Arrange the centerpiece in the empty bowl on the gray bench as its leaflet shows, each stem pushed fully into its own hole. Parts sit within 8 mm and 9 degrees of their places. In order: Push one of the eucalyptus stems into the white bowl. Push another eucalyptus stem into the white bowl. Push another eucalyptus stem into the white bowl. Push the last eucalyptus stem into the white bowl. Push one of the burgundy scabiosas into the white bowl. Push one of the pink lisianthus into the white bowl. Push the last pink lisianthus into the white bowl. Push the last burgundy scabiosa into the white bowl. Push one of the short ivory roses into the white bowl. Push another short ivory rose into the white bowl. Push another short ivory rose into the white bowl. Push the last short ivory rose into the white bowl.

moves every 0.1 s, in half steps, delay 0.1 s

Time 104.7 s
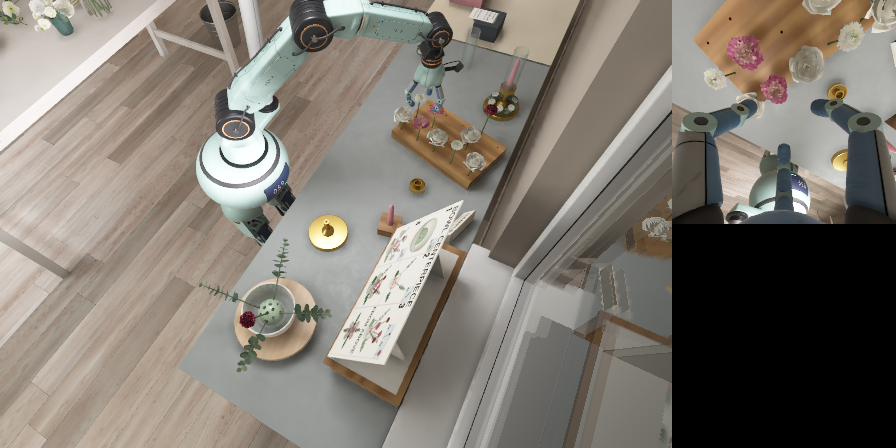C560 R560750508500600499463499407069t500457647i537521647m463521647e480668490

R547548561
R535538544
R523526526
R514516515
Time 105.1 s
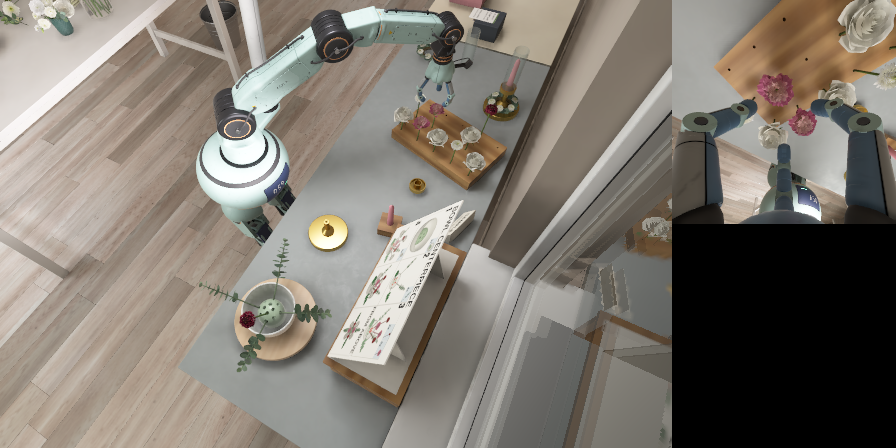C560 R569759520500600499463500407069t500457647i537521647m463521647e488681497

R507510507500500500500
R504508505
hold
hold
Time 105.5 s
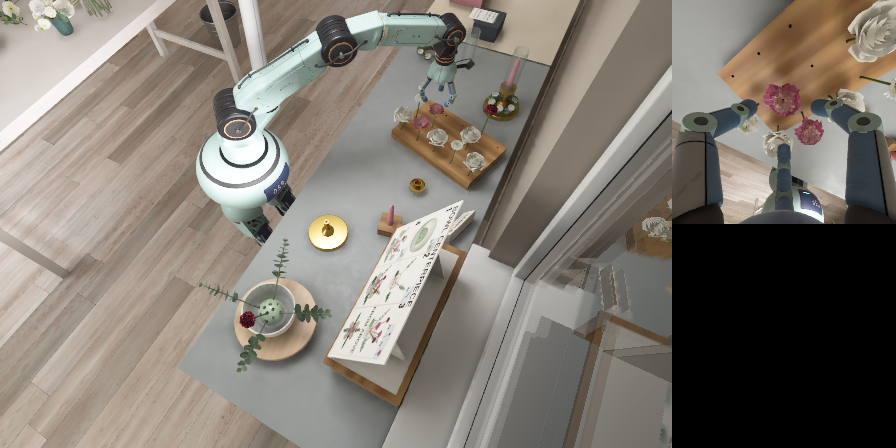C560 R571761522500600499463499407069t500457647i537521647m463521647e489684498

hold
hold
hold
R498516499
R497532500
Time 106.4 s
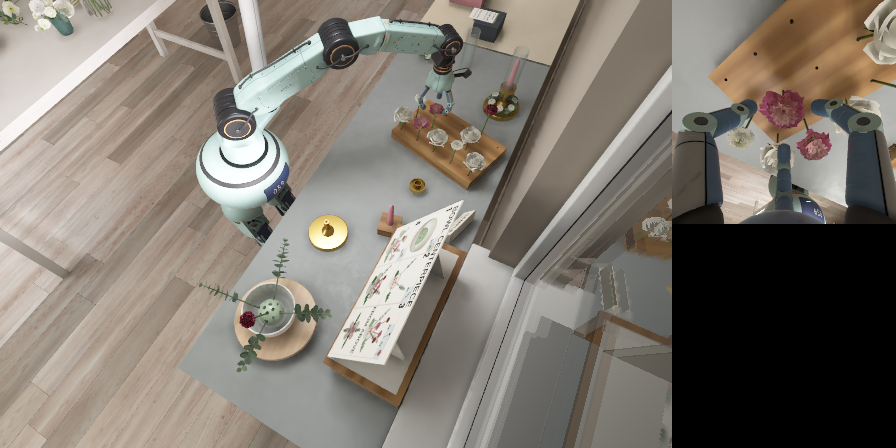C560 R570772522500600499463499407069t500457647i537521647m463521647e490687498

R500534500t500505499i494497499m506497499
R500528500t500505500i496498500m504498500
R500524500t500504499i495498499m504497499
R500520500t500504500i497498500m503498500
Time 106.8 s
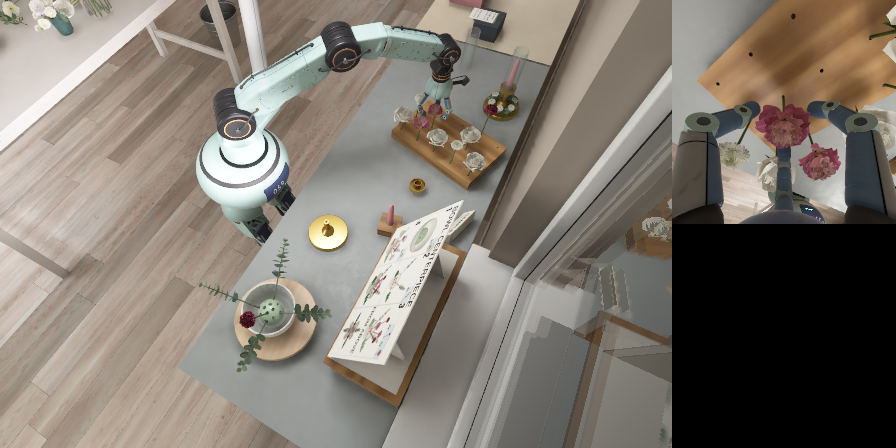C560 R570779522500600499463500407060t500462646i533519647m467519646e491689498

R500518500i496498499m503498499
R500516500t500506499i493495498m508496498
R500514500t500501500i499499500m501500500
R500514500t500504499i496497499m504498499
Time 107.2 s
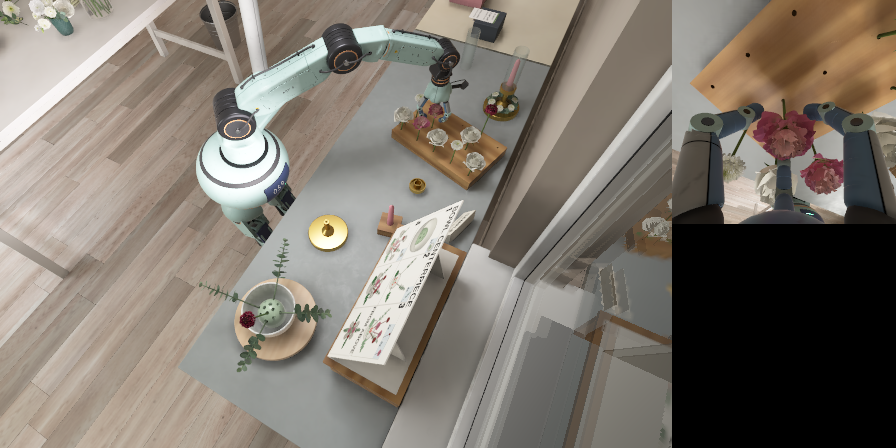C560 R570782522500600500463500407048t500467646i527516645m473516645e492691498

R500514500t500503501i498499502m501499502
R500512500
R500510500t500503501i498499501m502499501
R500508500t500505500i496498500m504498500
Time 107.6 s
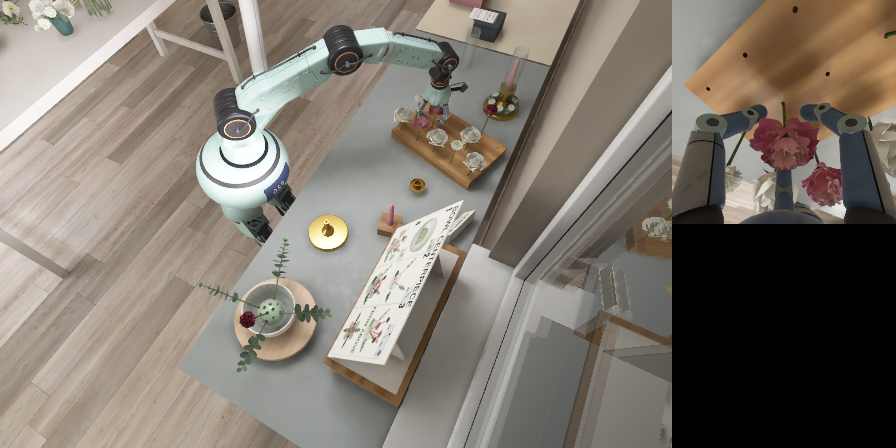C560 R570785522500600500463500407044t500470647i526515647m474515647e492692498

R500508500t500505500i495497500m505497500
R500506500t500505500
R500504500t500502499i497498499m503498499
Rt500506498i493496497m507496497
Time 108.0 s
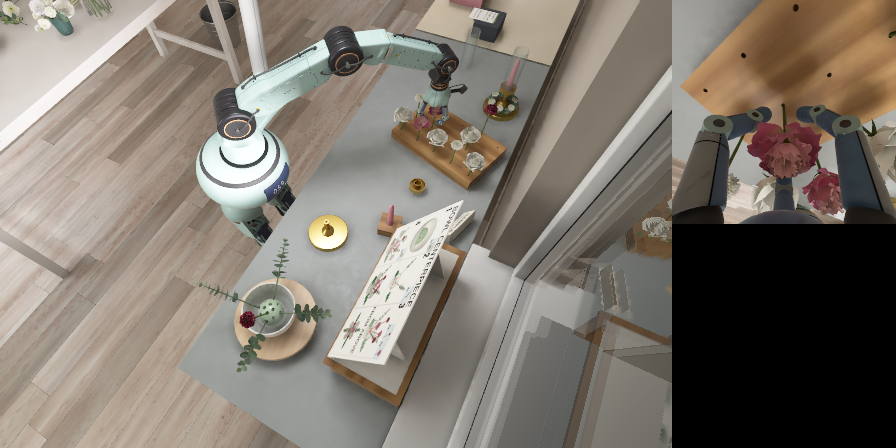C560 R570786522500600500463500407033t500476646i521512647m478512647e493693499

Rt500510500i491495500m509495500
Rt500510501i491495501m509495501
Rt500509501i493496501m508496501
Rt500502499i496498498m503498498
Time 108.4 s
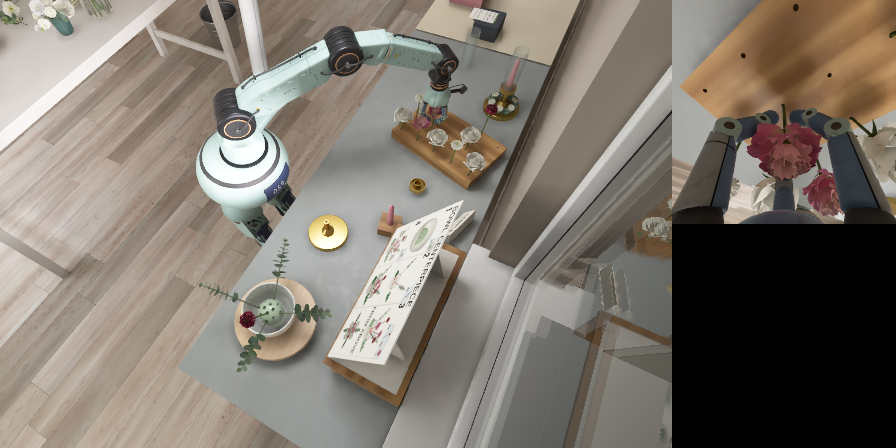C560 R570787522500600500463500407014t500485647i513507647m487508647e493693499

Rt500507497i491495495m509495495
Rt500510495i487492493m513492493
Rt500510496i488493494
hold
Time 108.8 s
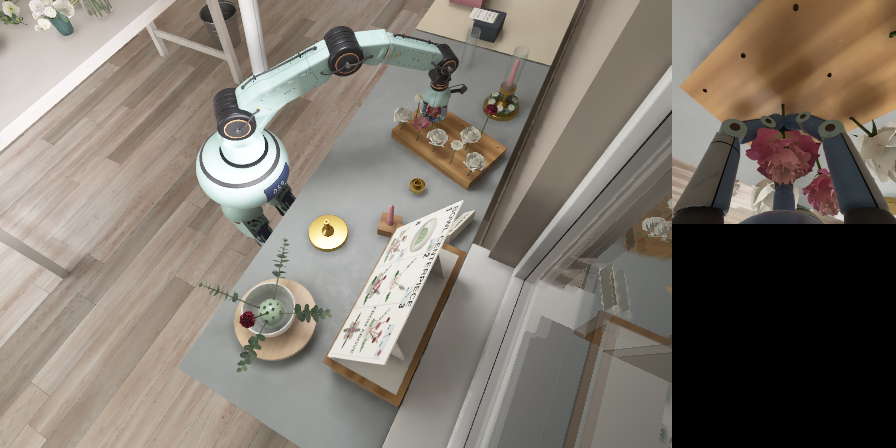C560 R570787522500600499463500407001t500492644i507504644m493504644e493693499

Rm510494494
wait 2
R500492500
R500484500
R500476500
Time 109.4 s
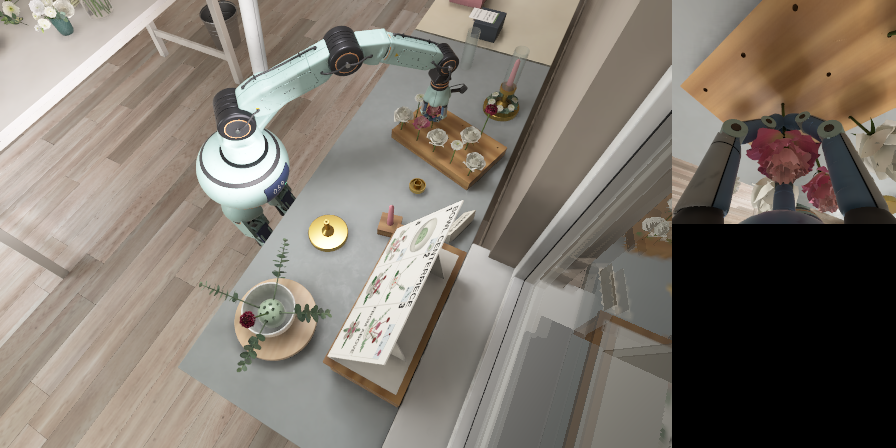C560 R570785522500600499463499407000t500492645i507504645m493504645e493692499

R502470501
R502464501
R500460500
R500448500
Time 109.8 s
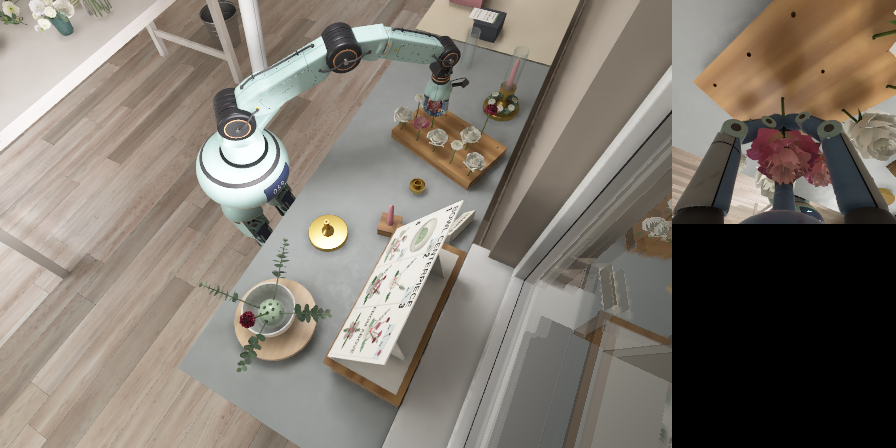C560 R570778522500600499463499407000t500492645i507504645m493504645e492689498

R498438499
R495424494
R489410487502500501500t500506497i489495494m511495494
R480400473
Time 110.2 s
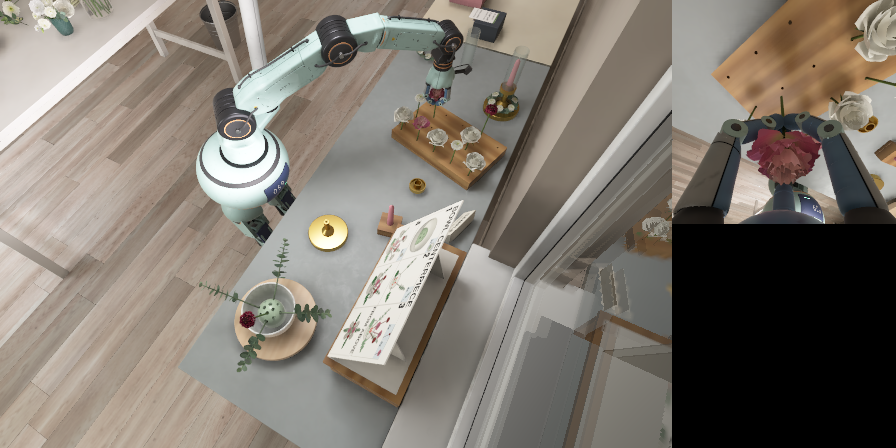C560 R569760521500600500463500407000t500492645i507503645m493504645e487681496

R470398459500498503500
R457406443
R448418428
R439436417499500504500
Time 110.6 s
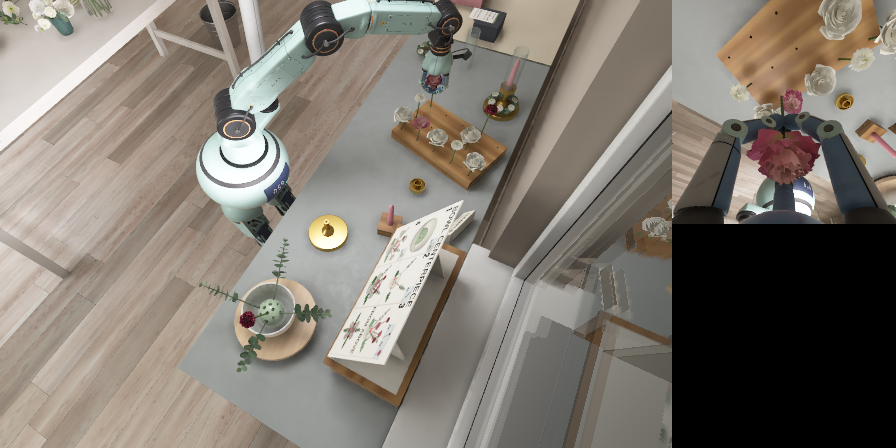C560 R562742511500600501464500407000t500491645i507504645m493504645e480669491

R433452408
R432468405499498504500
R430478401501498506500
R430486401
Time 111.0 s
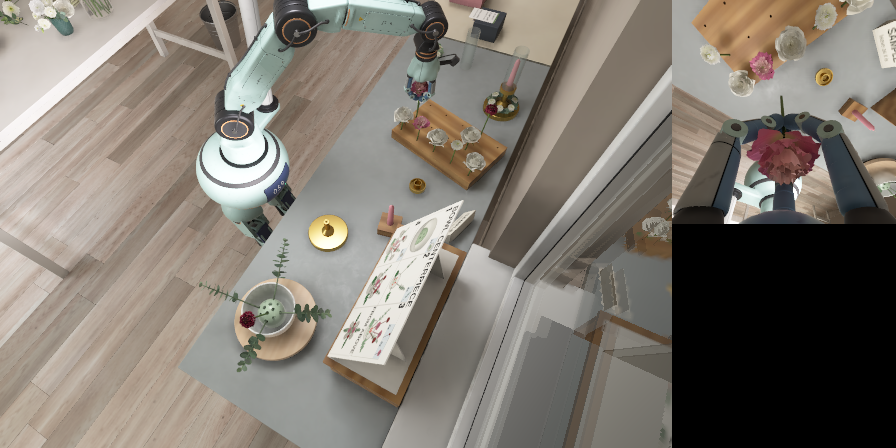C560 R546732488497600501465500406000t500491645i507504645m493504645e463651478

R430492398501500506500
R430498398500500507500
R432504400500498507500
R432508400500498507500
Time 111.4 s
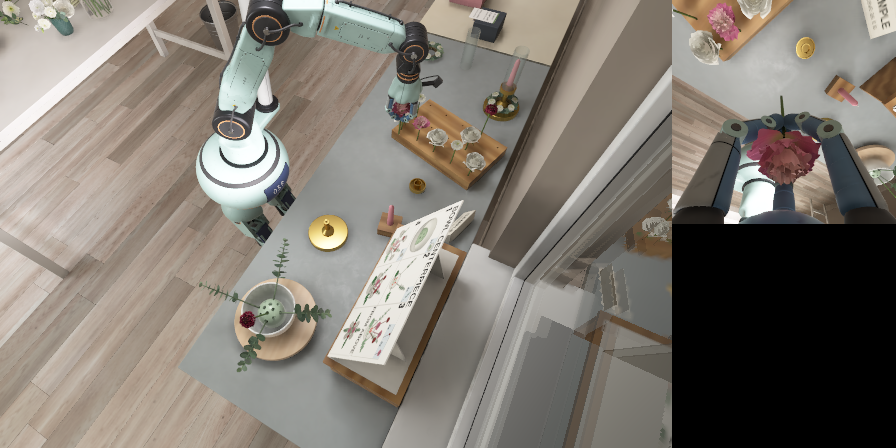C560 R532731469494600502465500406000t500491645i507504645m493504645e453645472

R430512398500500507500
R433514398500500507500
R434514399500498507500
R433516398499498509500
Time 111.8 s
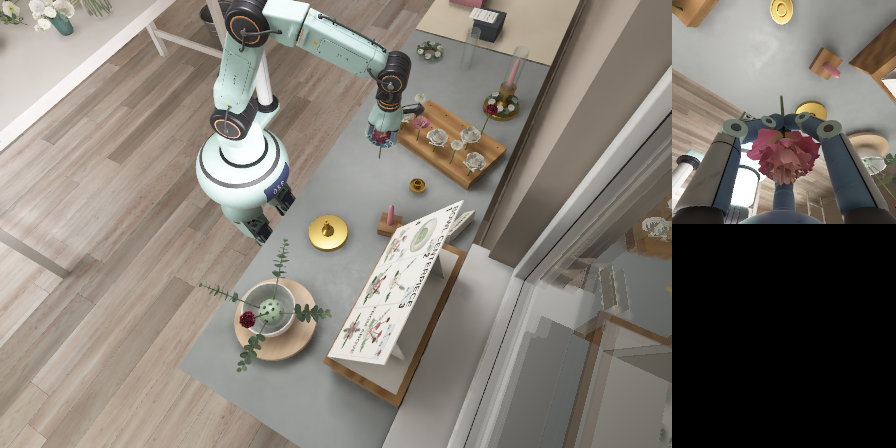C560 R515734444489599504466500406000t500491645i507504645m493504645e443641465

R433518398499500509500i489496493m511495493
R433522398500500507500
R433522398500498507500
R434522399500498510500
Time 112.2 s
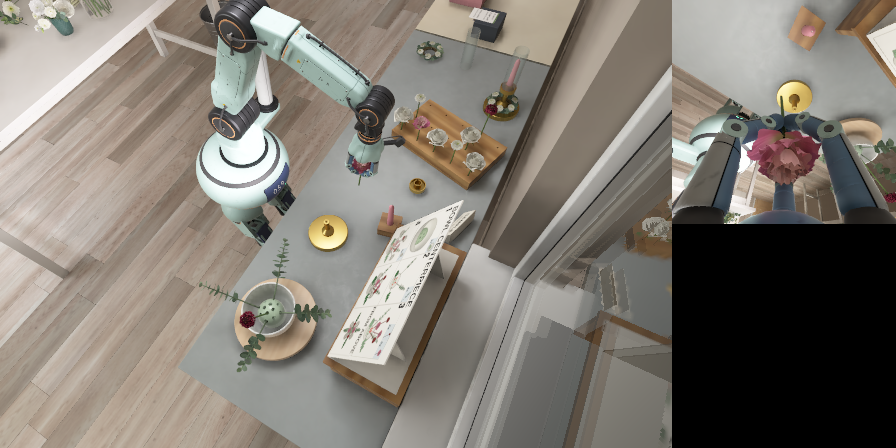C560 R499738422484599505467499406000t500492645i506504644m493504644e440641459

R436522398500498510500
R436524398499498509500
R436526398499500509500
R436526398500500510500
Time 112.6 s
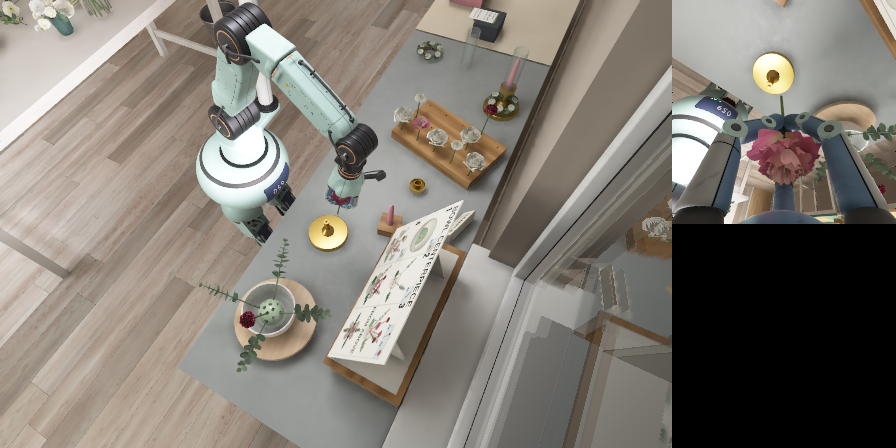C560 R487742402479598505468498405000t500492645i506504644m493504644e441643453

R436526398500498510500
R436526398500498510500
R436528398500500510500
R437530396500500507500
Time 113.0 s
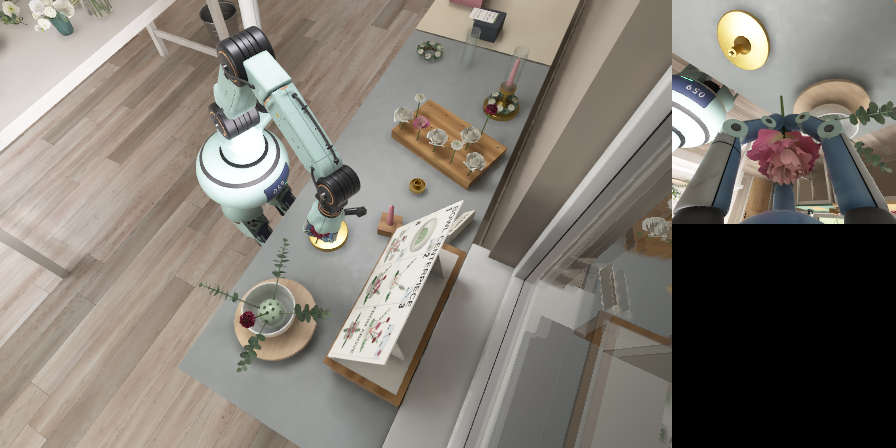C560 R472747380472596507468498405000t500492645i506504644m493504644e442648440

R439528400500498507500
R440526405500498507500
R445526412498498506500
R453522422
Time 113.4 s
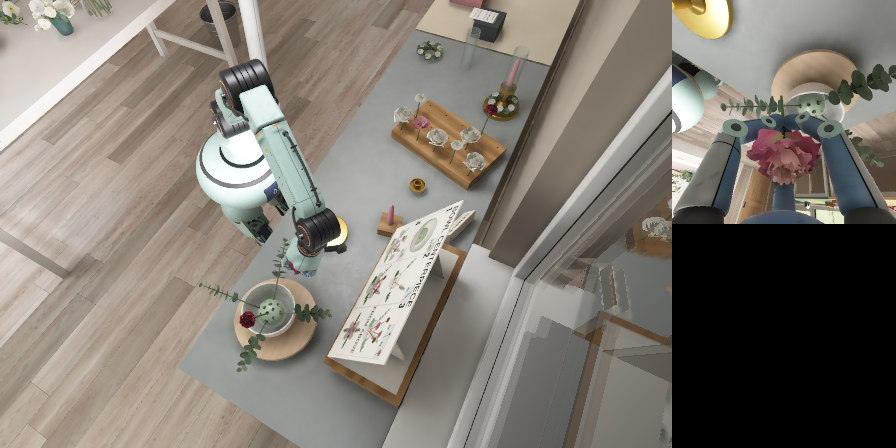C560 R457753357468594508469498405000t500492645i506504644m493504644e442659423

R458520431499500502500
R466518444
R474516457
R483510473
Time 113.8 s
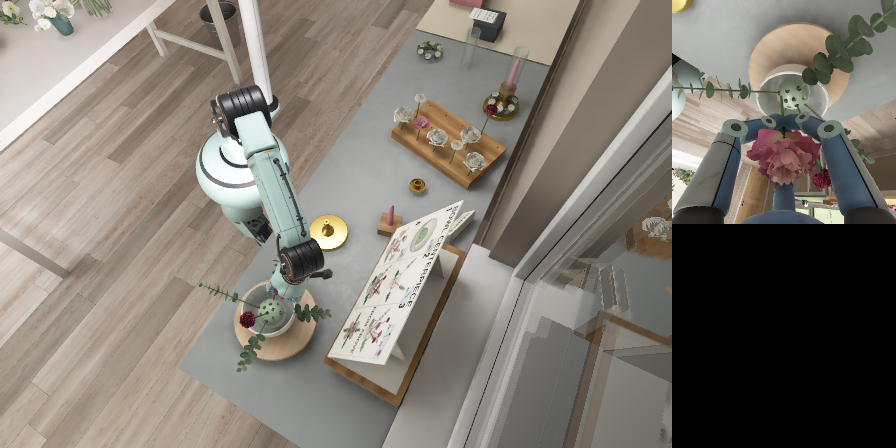C560 R450757345467594509468498405000t500492645i506504644m493504644e440665415

R487508481
R492506487
R495504489t500505498i490495494m512495493
R497504493
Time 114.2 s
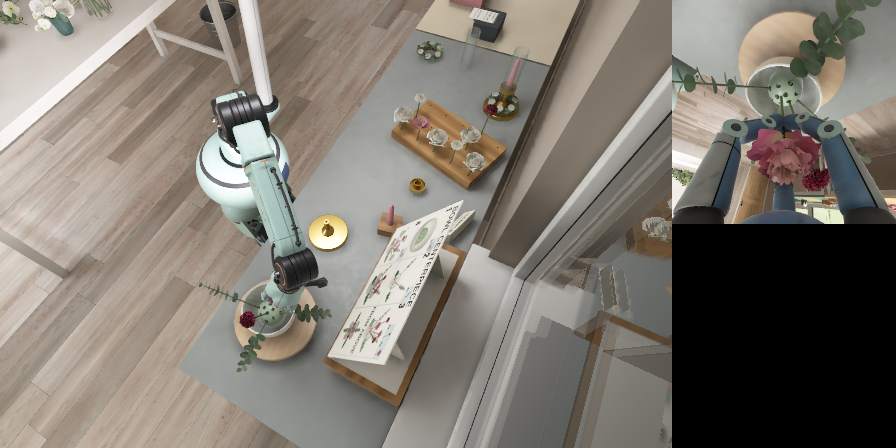C560 R448758341467594508469497405000t500491645i506504644m493504644e439668412

R497504498
hold
hold
hold
hold
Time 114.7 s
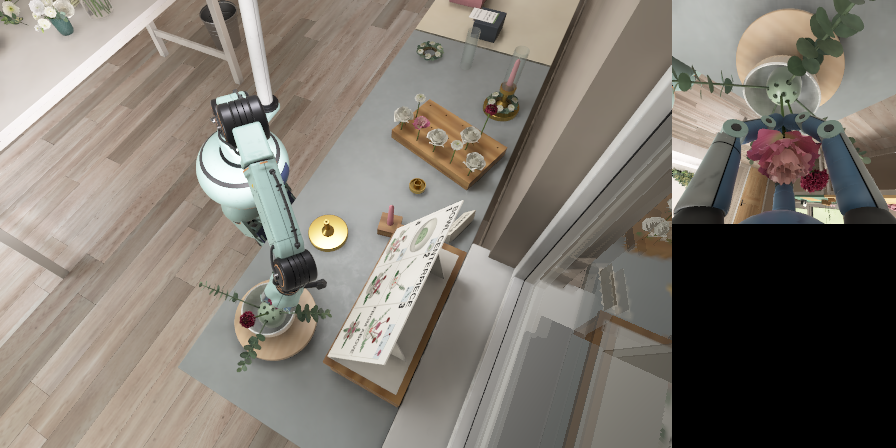C560 R447759341467594508469497405000t500491645i507504644m493504644e439668412

hold
R497508498497498500500
R492514497496498502500
R491514499496500502500
R493514500
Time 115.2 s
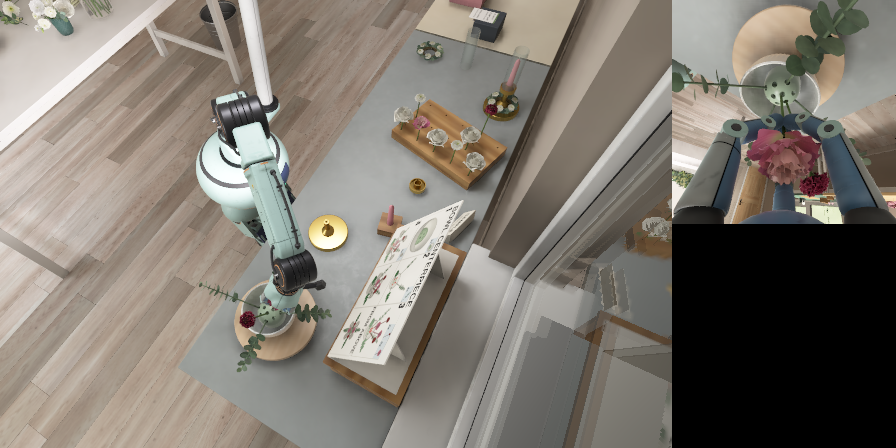C560 R446761340466594505470494405000t500491645i507504644m493504644e439668412

R494514501
R496514502
R496514502
R494516501
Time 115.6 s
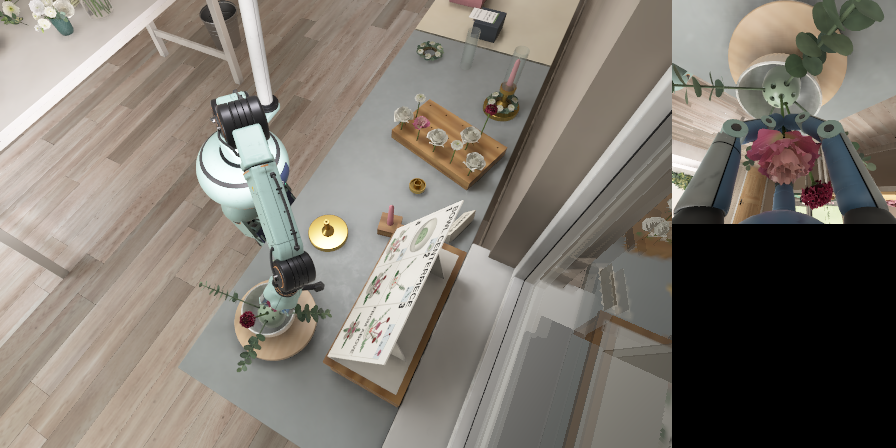C560 R445764341466594505469494405000t500491645i507504644m493504644e439668411

R494516501
R494516501
R494514501
R494512501
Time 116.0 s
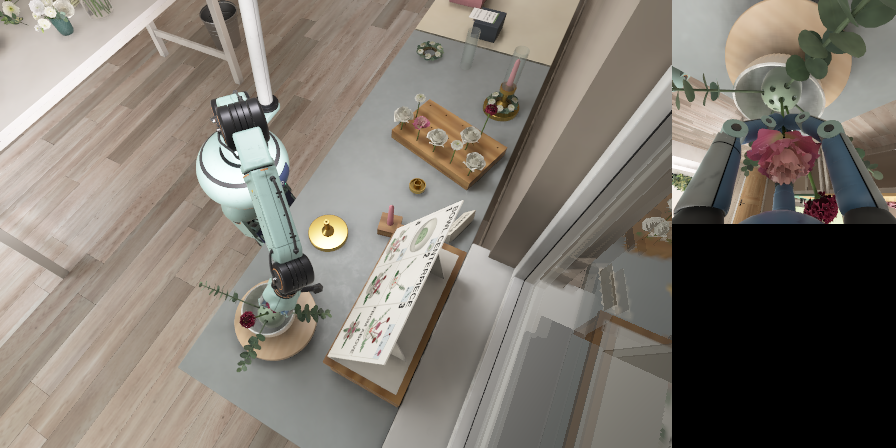C560 R444768341466594505469494405000t500491645i507504644m493504644e439669411

R497510500
R497510500
hold
hold
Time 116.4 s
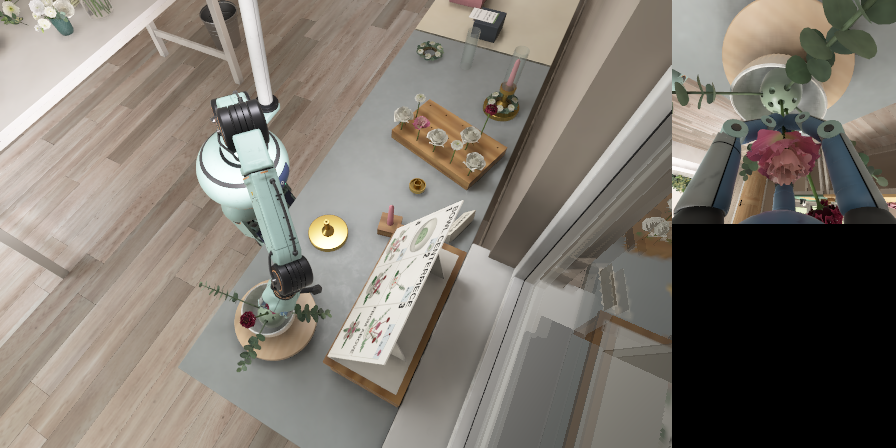C560 R443770341466594505469494405000t500491645i506504644m493504644e439670410

hold
hold
R500504500
R499506502
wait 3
Rt500504498i492497496m509496495
Rt500501499i497499498m503499498
Rt500499500i501500500m499501500
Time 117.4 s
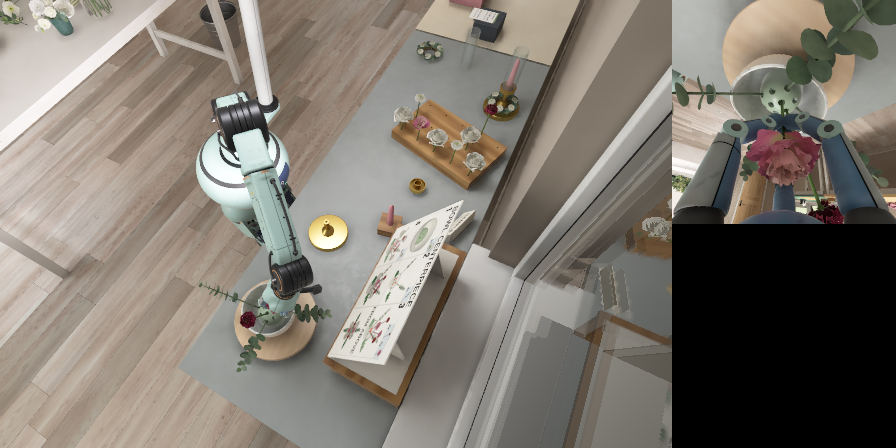C560 R443770341466594505469494405000t500491645i507504644m493504644e439670410

Rt500497500i503502500m497502500
Rt500495500i504502500m496502500
Rt500485500i513508501m487507501
Rt500487501i512507502m488506502
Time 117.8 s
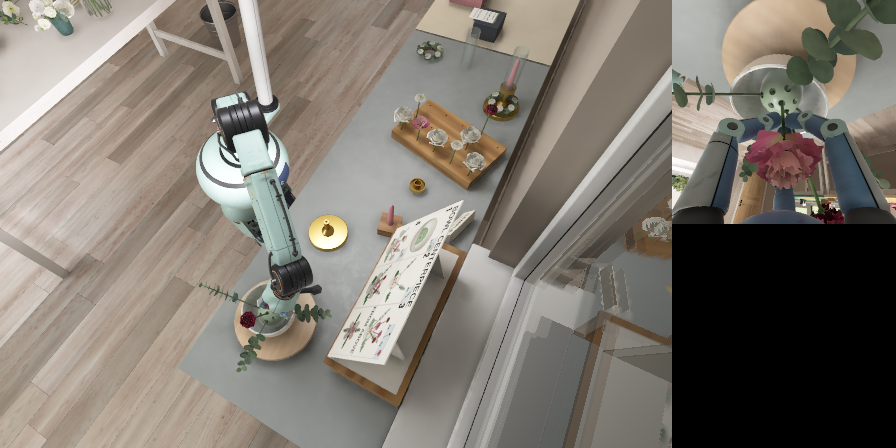C560 R443770341466594505469494405008t500487645i510505644m490506644e439670410

hold
Rt500497501
hold
Rt500497500i504502500m496502500
R501498498t500497500
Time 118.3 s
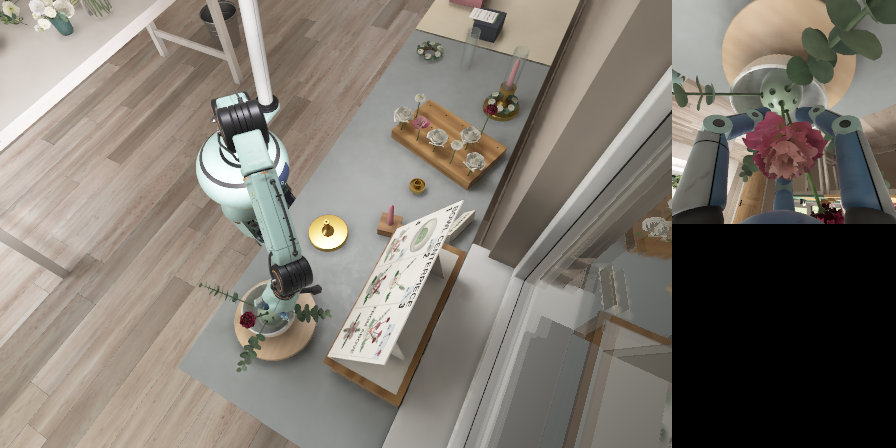C560 R443770341466594505469494405032t500475646i521512646m479512646e439670410

R504496498t500494500i506503500m495503500
R506494499
R506490499t500495500i505503500m495503500
R506488499
